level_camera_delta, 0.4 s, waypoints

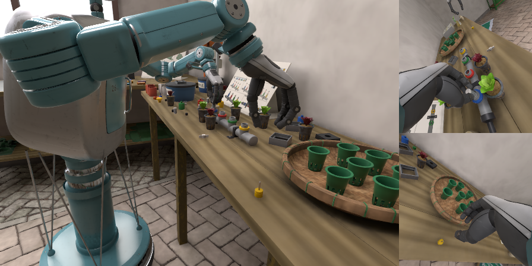R 146 145 475, 0 100 0, 100 0 -1, 30, tips 15 24 125, 24 69 125, 6 69 125. L 66 225 1041, -1 100 0, -54 0 84, 7, tips 15 -35 124, 24 -57 125, 6 -57 125. Base. Camera 1078, 0 34 94, 100 -1 0

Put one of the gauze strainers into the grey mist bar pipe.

R500501500500500500499t500500501i500500500m500499500 L500503500500507500493t501492498i499506498m500504498
